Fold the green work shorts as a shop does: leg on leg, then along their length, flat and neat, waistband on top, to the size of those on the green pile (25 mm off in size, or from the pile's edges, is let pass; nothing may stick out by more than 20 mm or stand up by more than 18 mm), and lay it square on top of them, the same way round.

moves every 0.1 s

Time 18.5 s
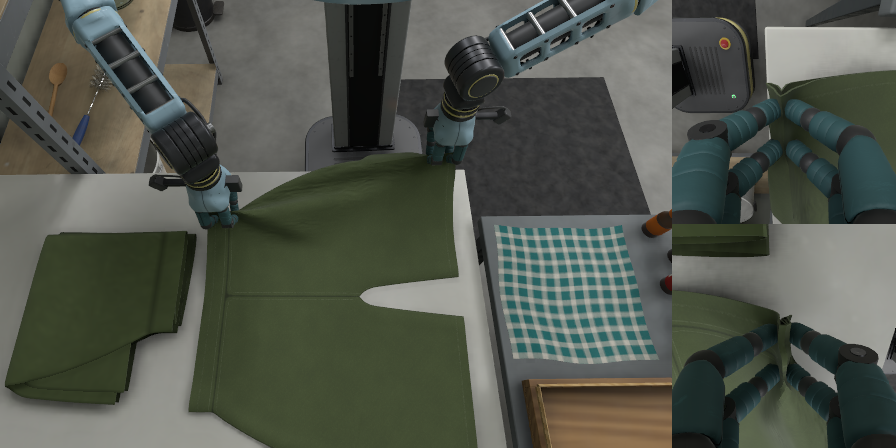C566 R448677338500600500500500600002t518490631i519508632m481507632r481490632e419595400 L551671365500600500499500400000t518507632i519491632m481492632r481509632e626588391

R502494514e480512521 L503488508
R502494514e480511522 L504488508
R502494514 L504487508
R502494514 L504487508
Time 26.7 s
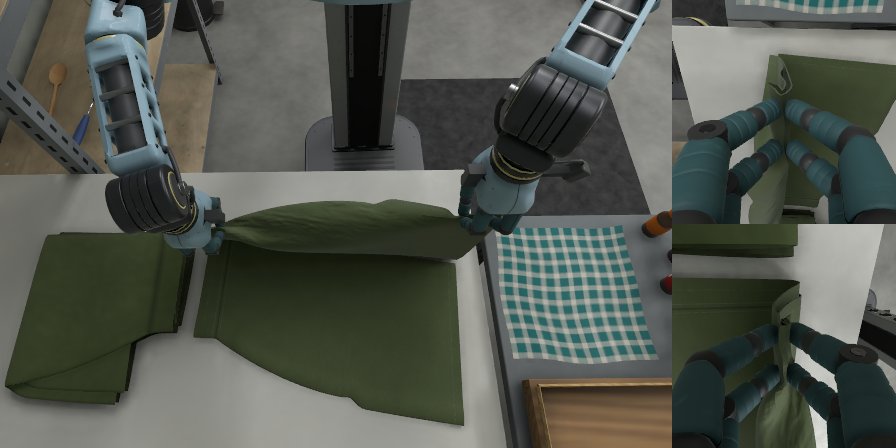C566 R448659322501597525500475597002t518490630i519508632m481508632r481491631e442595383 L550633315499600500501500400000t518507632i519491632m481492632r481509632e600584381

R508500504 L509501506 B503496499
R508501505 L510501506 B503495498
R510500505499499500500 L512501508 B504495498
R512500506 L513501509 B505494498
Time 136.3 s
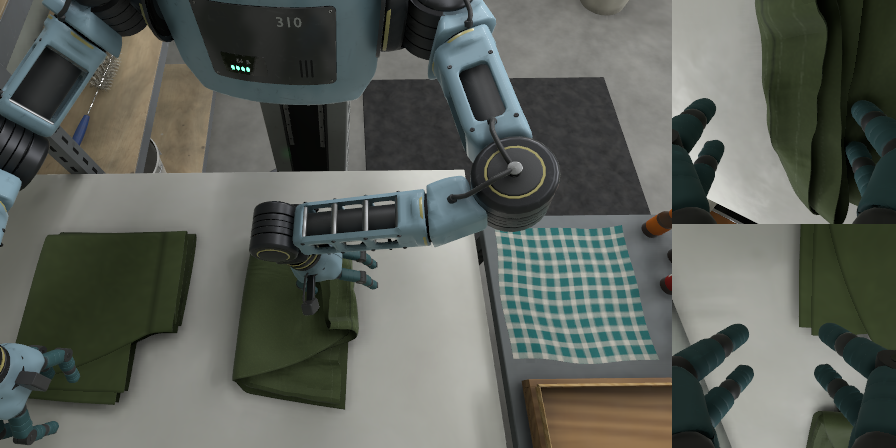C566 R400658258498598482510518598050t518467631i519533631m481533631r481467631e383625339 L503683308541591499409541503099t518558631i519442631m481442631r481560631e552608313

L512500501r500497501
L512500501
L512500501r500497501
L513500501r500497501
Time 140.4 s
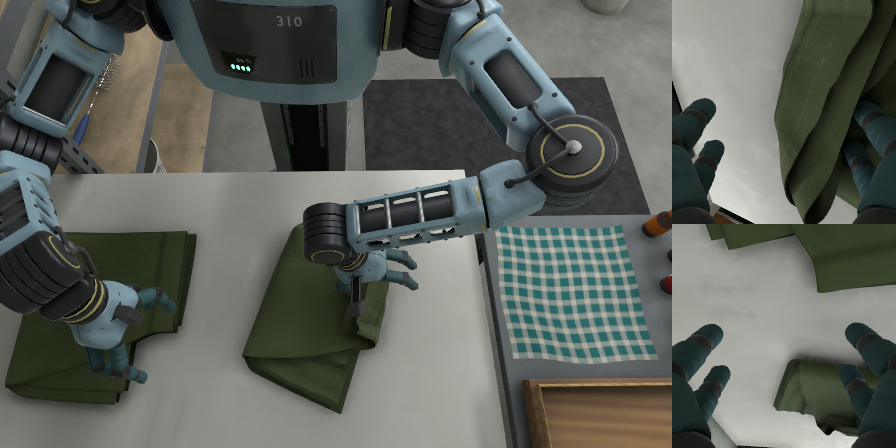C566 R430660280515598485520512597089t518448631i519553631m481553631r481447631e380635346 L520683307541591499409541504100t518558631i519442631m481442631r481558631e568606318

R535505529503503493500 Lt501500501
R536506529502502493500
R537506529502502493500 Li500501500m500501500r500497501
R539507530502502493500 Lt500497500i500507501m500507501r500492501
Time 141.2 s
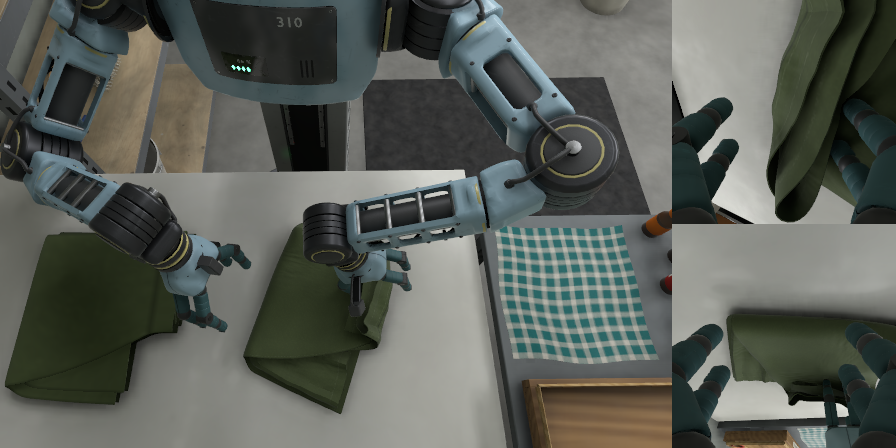C566 R457665298528595486527506596089t518448631i519553631m481553631r481447631e385643348 L520683307541591499409541504080t519551633i519455633m481455633r481545633e568606318

R543511533501501494500 Li500498499m500498499r500501499
R539511530501502494500 Lt500501499i500497499m500497499r500503499
R536512527501501493500 Li500497499m500497499
R531512523501501493500
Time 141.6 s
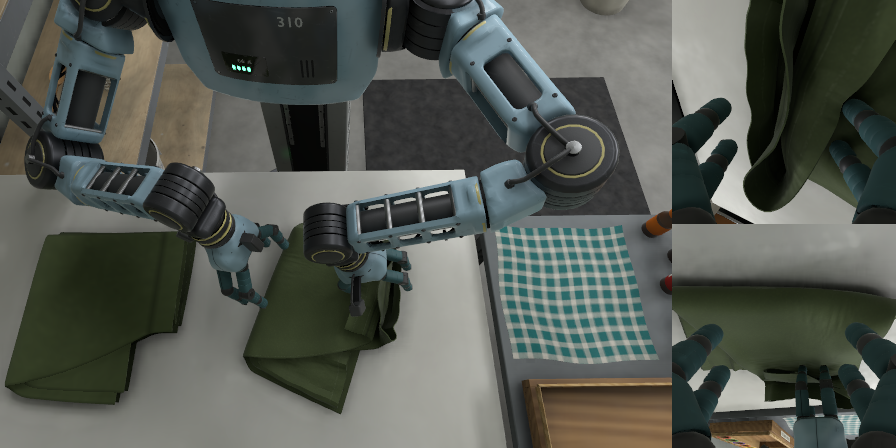C566 R471669308534593486529504596089t518448631i519553631m481553631r481447631e390648348 L520683307541591499409541504083t519551632i519453632m481453632r481547632e568606318

R527512519501501494500 Li500498499m500498499r500502499
R521512514501501495500
R516513510501501495500
R511513506
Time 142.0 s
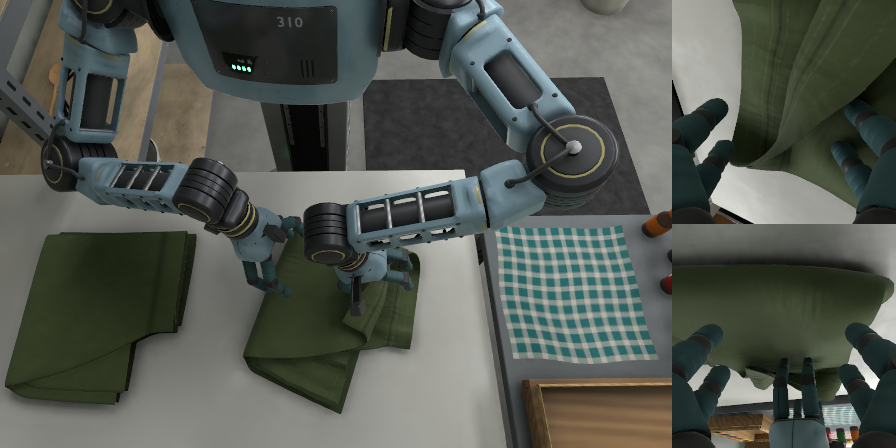C566 R479674313540591487530501595089t518448631i519553631m481553631r481447631e394652350 L520683307541591499409541504085t519552632i519451632m481451632r481548631e568606318

R507513504
R505513502
R504514501
R504514501
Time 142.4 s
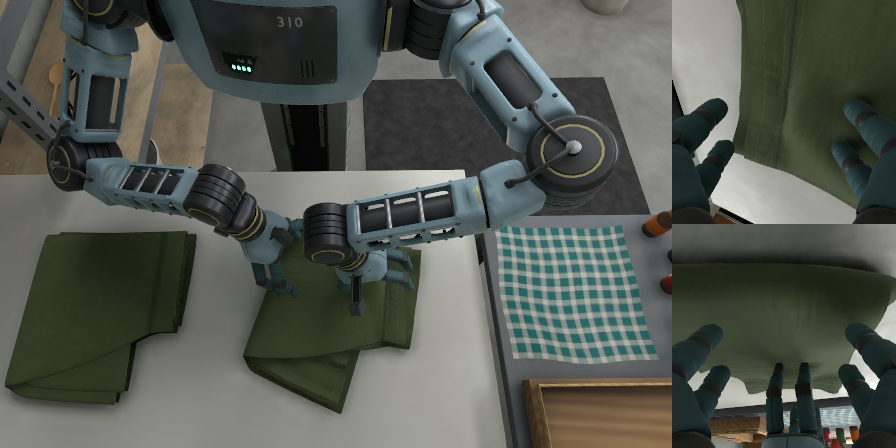C566 R482678313541590487530500595089t518448631i519553631m481553631r481447631e394654352 L520683307541591499409541504085t519552632i519451631m481451632r481548631e568606318

R503514501
R502513501
R501513501
R501512501
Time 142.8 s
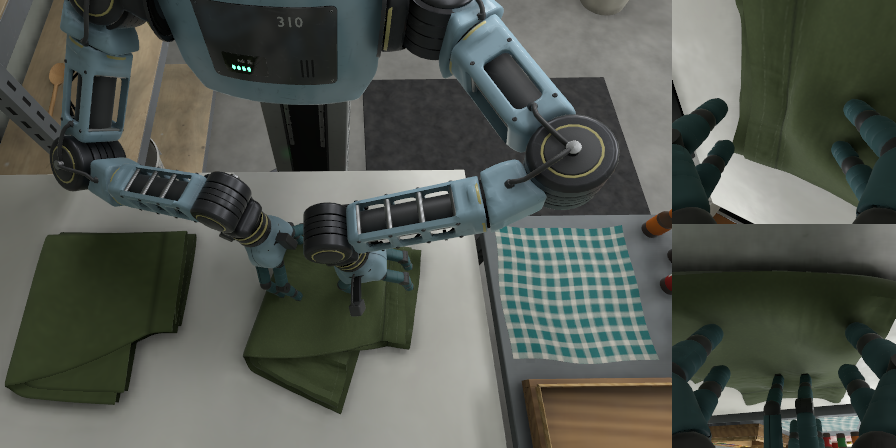C566 R483683313541590487530500595089t518448631i519553631m481553631r481447631e395655353 L520683307541591499409541504085t519552632i519451631m481451632r481548631e568606318

R500511501
R500507501
hold
Lr500501500
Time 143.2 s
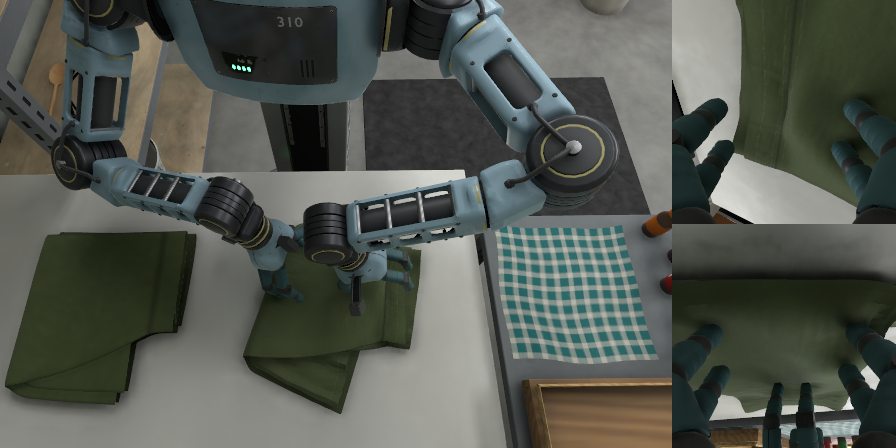C566 R483686313541590487530500595089t518447631i519553631m481553631r481447631e395656354 L520683307541591499409541504085t519552632i519451631m481451632r481548631e568606318

hold
hold
hold
hold
R499500500i500500501
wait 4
Ri500499500
R500501501
hold
hold
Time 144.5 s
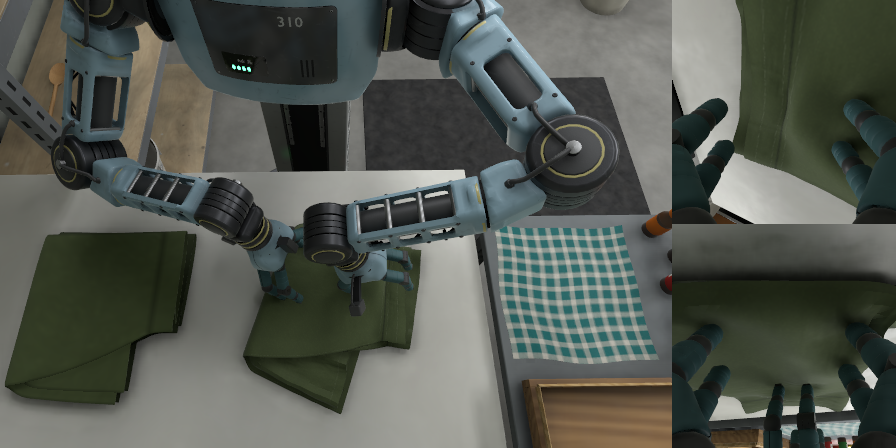C566 R483686313541590487530500595089t518447631i519553632m481553631r481447631e394656354 L520683307541591499409541504085t519552632i519451631m481451632r481548631e568606318

R499501501i500499499
hold
R499501501
R500501501 Lr500501500
hold
R500501501
Ri500500501
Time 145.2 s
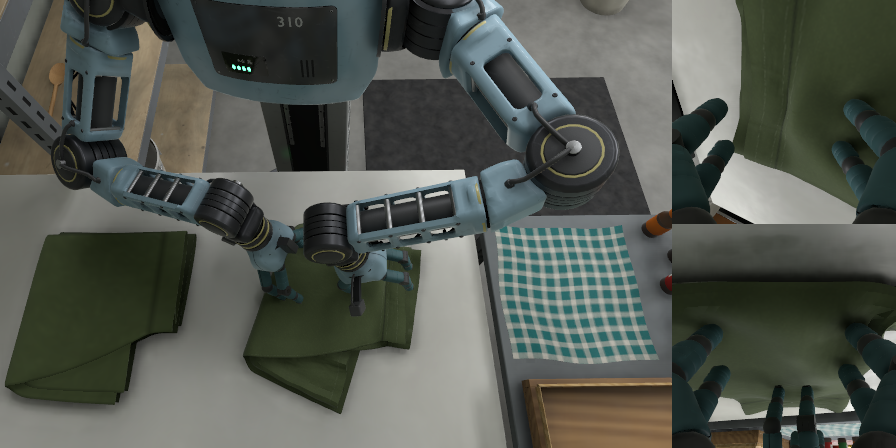C566 R483687313541590487530500595089t518447631i519553631m481553631r481447631e394656354 L520683307541591499409541504085t519552632i519451631m481451632r481548631e568606318

R500501501
R500501501
R500501501t500499500
R500501501
Ri500501500
R500501501
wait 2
R500498501t500512500i500489500m500489500r500512500 L500497500
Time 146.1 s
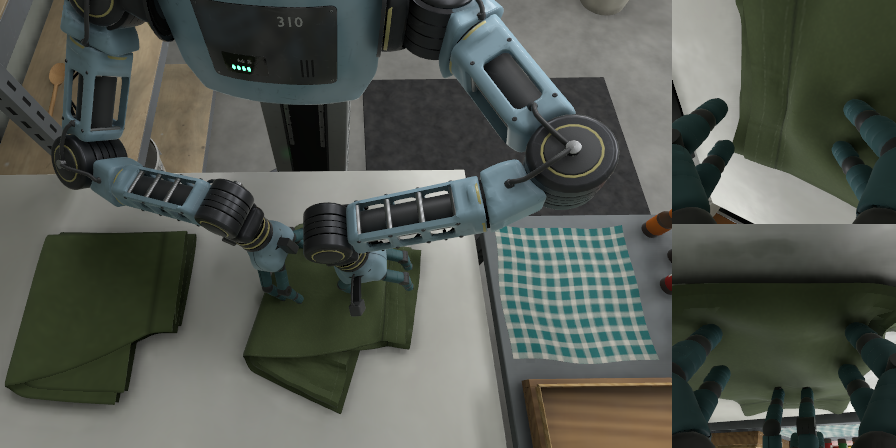C566 R483687313541590487530500595090t518447631i519553631m481553631r481447631e394656355 L520683307541591499409541504085t519552632i519451631m481451632r481548631e568606318

R499495501 L500494501
R500491501t500511500i500489500m500489500r500512500 L500491501
R500489500t500511500i500489500m500489500r500512500 L500490501
R500488500t500511500i500489500m500489500r500512500 L500489501
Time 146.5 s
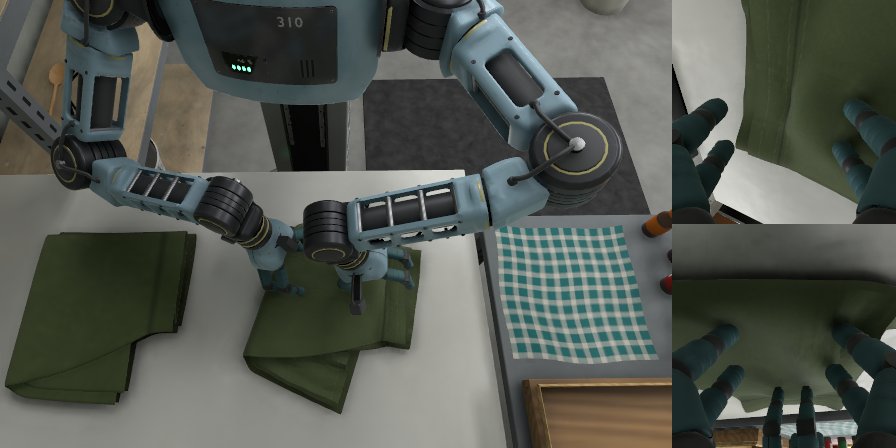C566 R483685313541590487530500595064t518461631i519541631m481541631r481461631e394655354 L520681307541591499409541504085t519552632i519451631m481451632r481549631e568605318

R500487501t500505500i500489500m500490500r500505500 L501488501t500506500i500491500m500491500r500509500
R499486501t500504500i500495500m500495500r500505500 L501487501
R500485501t500501500i500499500m500499500r500501500 L502486501
R500485501t500512497i500484496m500484496r500518496 L502485501
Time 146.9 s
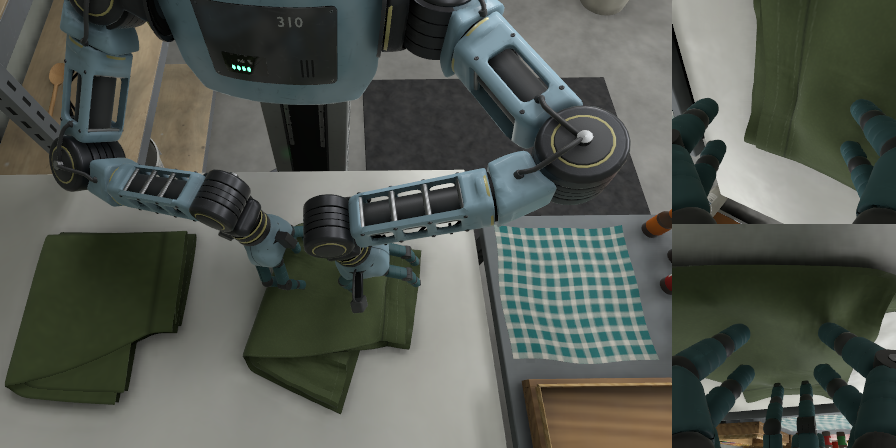C566 R483681313541590487530500595049t518468631i519533631m481532632r481468631e395654352 L520677307541591498409541504098t519557632i519443632m481443632r481556632e570603319

R500486501500501500500t500501500i500498500m500498500r500502500 L502484501
R500486501501503501500t500499500m500501500 L503483501500499502500
R499486501502505503500i500505501 L504482501499497503500
R498486500503508505500 L506481502499495505500
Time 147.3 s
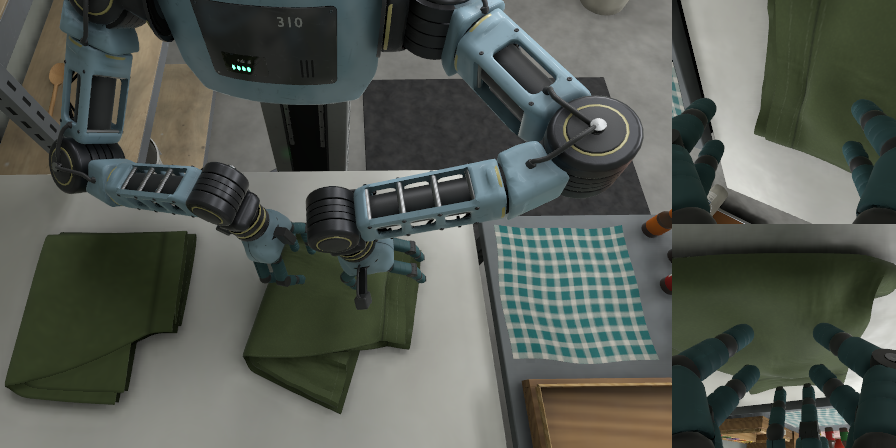C566 R483676313540591487533500594043t518470631i519530631m481529631r481471631e396653350 L521671307539592499408539503099t519558632i519442632m481442632r481557631e572601321

R497486499504510506500r500498500 L508480503498494506500
R495486498505512507500 L510480504499493507500
R494486498506512507500 L511480504498493507500
R492487498505512507500e507487486 L513480505498493507500
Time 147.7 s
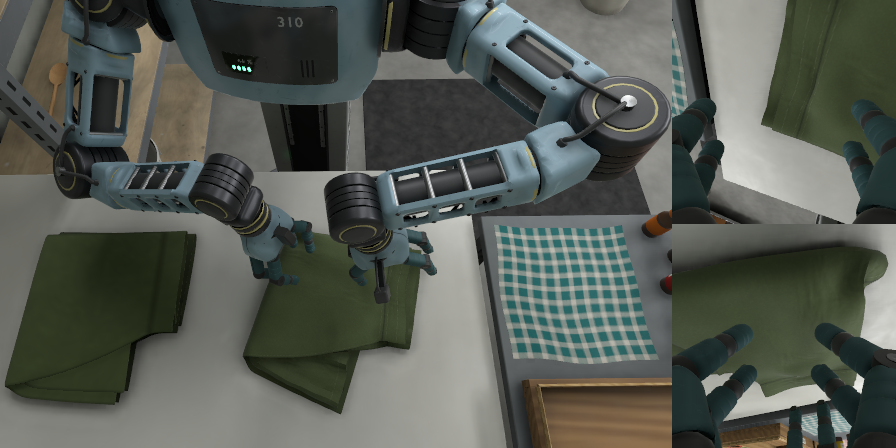C566 R481671312532594487545497589044t518470631i519530631m481530631r481470631e400651347 L524665308532595500405532495099t519558632i519442632m481442632r481557631e580599326

R491488497505511507500e502482484 L515480506498493507500
R489488497505511507500e498478483 L516480507499493507500
R488489496505511507500e496477483 L517481508499494507500
R488489496505511506500e495476485 L517481508499494507500
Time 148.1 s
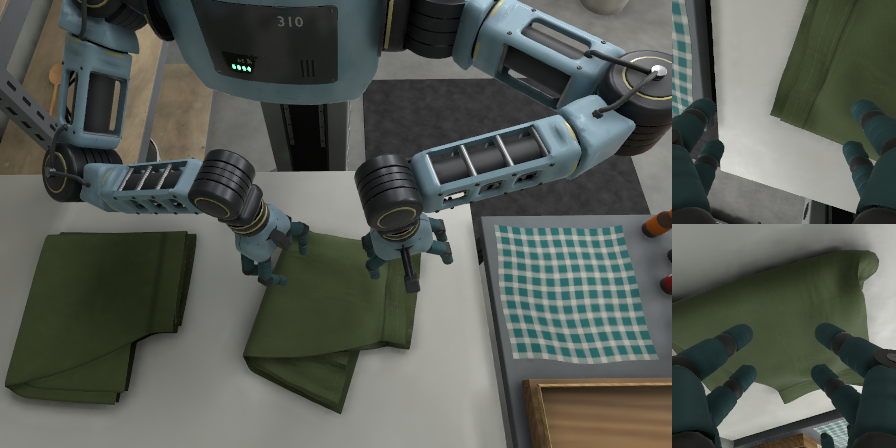C566 R478668311523597490556496583044t518470631i519530631m481530631r481469631e400645341 L530658309524597500404523487099t519558632i519442632m481442632r481557631e588598334

R487491495505510506500e494476486 L518482508499494506500
R487491496504509505500e495479489 L518483508499494506500
R488492496504508505500e496482491 L517484508499495505500
R488493496504508505500e497485493 L516485507499495505500
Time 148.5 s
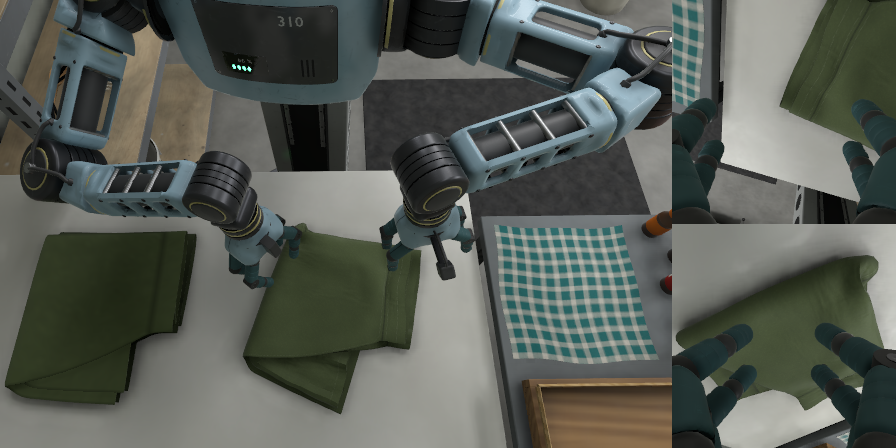C566 R474665310516599493565495576044t518470631i519530631m481530631r481469631e397638337 L536653312516599500403516480099t519558632i519442632m481442632r481557631e596598344

R489494496503508505500e497486493 L515485507499496504500
R489495497503507504500e496486494 L514487506499496504500
R491496497502506503500e496488495 L512489506499497503500
R493497498502503502500 L507492504
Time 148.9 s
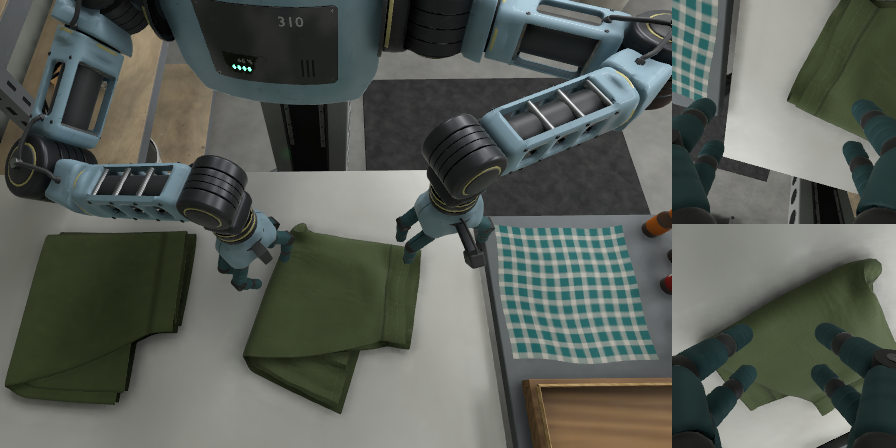C566 R470663309510599496572496570044t518470631i519530631m481530631r481469631e396633335 L541648313511599500404510476099t519558632i519442632m481442632r481557631e600600352

L503496503
hold
hold
hold
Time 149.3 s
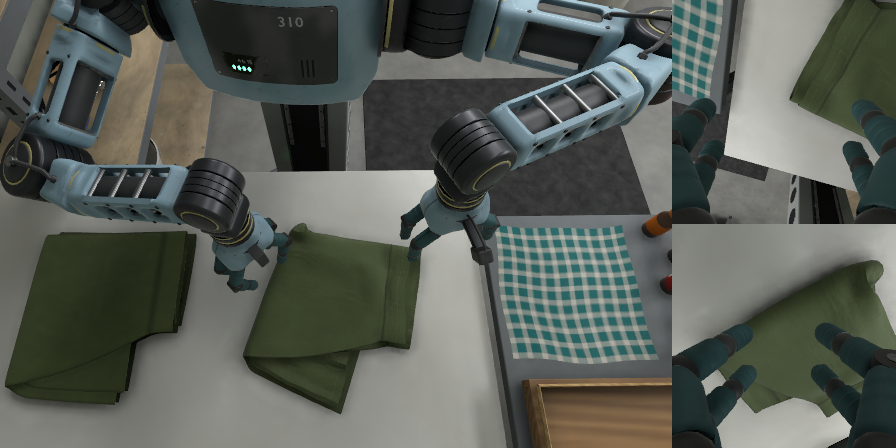C566 R469663308509600497572495569044t518470631i519530631m481530631r481469631e396632335 L542647314510599500404510475099t519558632i519442632m481442632r481557631e601600354

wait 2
L498499501
hold
L498498501
hold
